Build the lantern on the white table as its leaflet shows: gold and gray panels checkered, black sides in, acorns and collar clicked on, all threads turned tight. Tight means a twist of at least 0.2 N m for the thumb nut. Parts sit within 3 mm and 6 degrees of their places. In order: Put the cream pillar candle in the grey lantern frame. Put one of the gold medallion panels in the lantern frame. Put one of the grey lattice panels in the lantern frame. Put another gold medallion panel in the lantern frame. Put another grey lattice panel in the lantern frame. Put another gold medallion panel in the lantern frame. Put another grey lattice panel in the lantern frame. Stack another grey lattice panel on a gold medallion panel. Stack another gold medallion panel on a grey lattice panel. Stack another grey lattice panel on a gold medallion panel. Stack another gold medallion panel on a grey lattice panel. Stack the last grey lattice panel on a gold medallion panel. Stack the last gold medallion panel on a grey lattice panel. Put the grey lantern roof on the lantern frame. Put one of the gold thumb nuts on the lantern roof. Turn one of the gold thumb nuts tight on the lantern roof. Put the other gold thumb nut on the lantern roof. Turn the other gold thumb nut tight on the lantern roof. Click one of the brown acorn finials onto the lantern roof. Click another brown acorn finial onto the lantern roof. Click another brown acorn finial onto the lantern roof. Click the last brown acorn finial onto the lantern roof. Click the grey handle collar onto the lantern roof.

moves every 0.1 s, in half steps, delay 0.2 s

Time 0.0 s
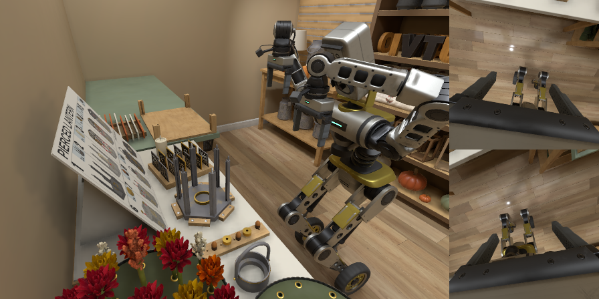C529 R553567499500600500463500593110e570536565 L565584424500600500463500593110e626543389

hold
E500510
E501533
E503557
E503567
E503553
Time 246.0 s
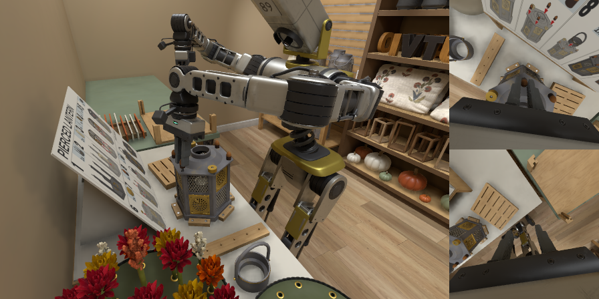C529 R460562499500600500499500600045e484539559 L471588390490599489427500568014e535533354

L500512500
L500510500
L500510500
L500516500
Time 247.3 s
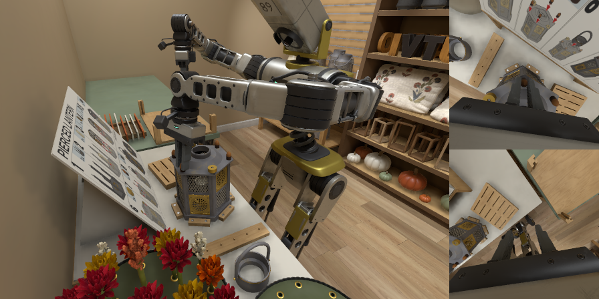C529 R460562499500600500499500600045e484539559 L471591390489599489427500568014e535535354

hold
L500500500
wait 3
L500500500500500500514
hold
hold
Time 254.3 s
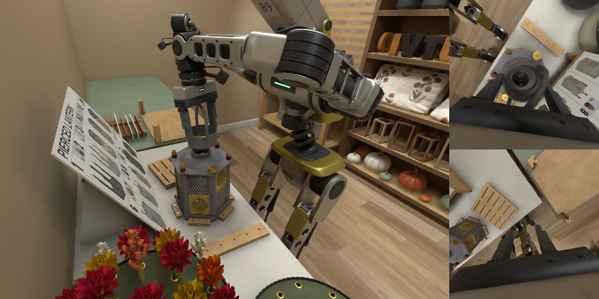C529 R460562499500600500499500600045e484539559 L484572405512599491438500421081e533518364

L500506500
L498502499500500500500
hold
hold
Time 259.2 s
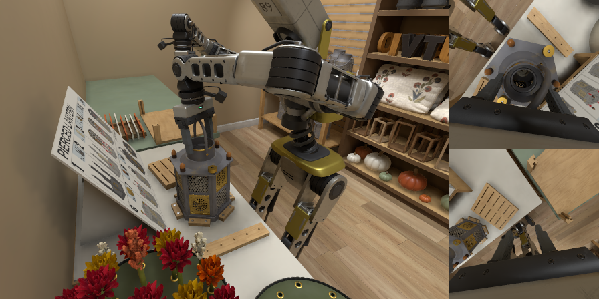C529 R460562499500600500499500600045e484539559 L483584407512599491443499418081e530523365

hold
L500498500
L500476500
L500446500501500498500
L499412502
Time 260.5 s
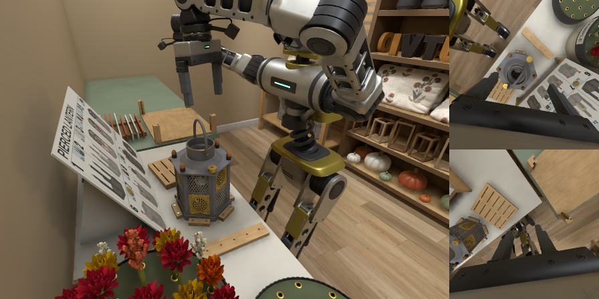C529 R460562499500600499499501600045e484539559 L489545395508600494443500418102e544504365

L548520412505500507500
L535526437503500506500
L519530460
L508522482
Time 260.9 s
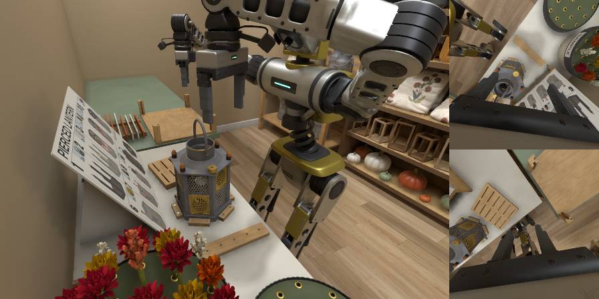C529 R460562499500600499499501600045e484539559 L501548375501600500442500418102e563509348

L503508495
L501502498500500500500
L500500500
L500500500
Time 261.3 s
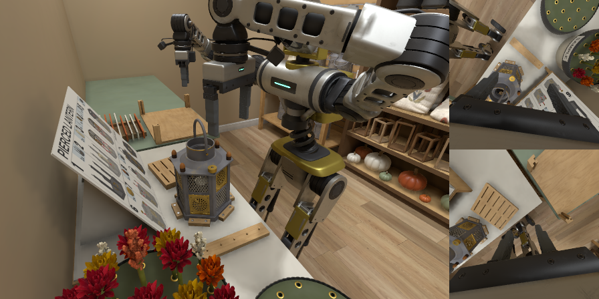C529 R460562499500600499499501600045e484539559 L503552371500600500442500418102e568512344

hold
hold
hold
hold
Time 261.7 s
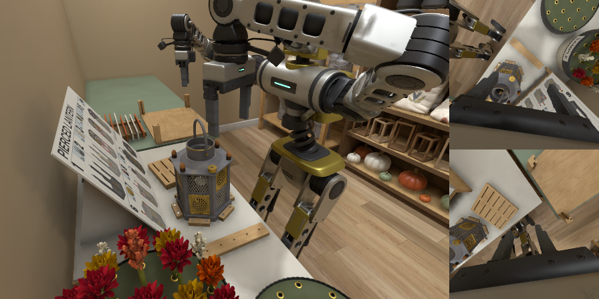C529 R460562499500600500499500600045e484539559 L503552371500600500442500418102e568513344

hold
hold
hold
hold
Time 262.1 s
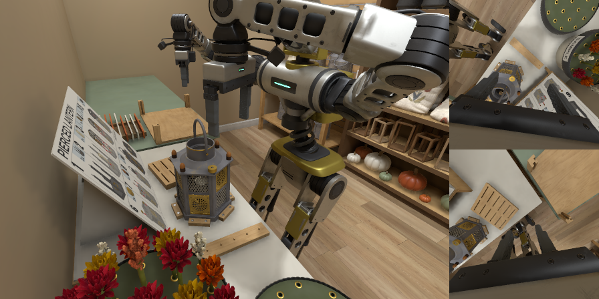C529 R460562499500600500499500600045e484539559 L503552371500600500442500418102e568513344

done
